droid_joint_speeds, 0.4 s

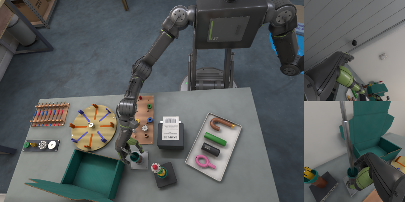R joints 53 39 -21 72 35 -66 64, 689 -389 102, 44 43 -79, 69 -73 -1, 39, tips 15 10 125, 15 83 126, 6 44 71, -10 40 63, -22 40 57. L joints 17 26 56 127 85 -89 76, 380 365 286, 48 -87 8, -88 -47 12, 96, tips 15 12 123, 21 -106 124, 4 -106 125, -13 -107 122, -28 -104 102. Torso joints 270. Base. Camera 798 -166 878, -43 -20 -88, -12 98 -17

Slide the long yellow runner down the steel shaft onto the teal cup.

[-0.16, 0.24, 0.16, 0.29, 0.18, -0.14, 0.00, 0.67, 0.000, 0.012, 0.000, 0.000, -0.010, 0.000, 0.000, 0.000, 0.003, 0.000, 0.000, 0.007, 0.000, 0.000, 0.000, 0.00, 0.00, 0.00, 0.00, 0.00, 0.00, 0.00, 0.00, 0.000, 0.000, 0.000, 0.000, 0.000, 0.000, 0.000, 0.000, 0.000, 0.000, 0.000, 0.000, 0.000, 0.000, 0.000, 0.000, 0.000, 0.000, 0.000]
